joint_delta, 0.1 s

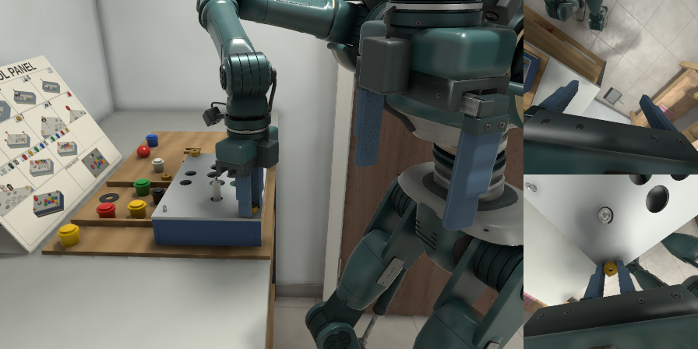R joints 104 16 -111 106 -81 70 136, 381 -12 82, -1 1 -100, -76 -65 0, 23. L joints 106 71 -78 124 -70 109 -123, 334 289 256, 0 0 -100, 0 100 0, 110. Torso joints 407. Base. Camera 546 537 401, -29 -86 -42, -95 32 -1

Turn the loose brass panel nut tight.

R509494489496512493701515
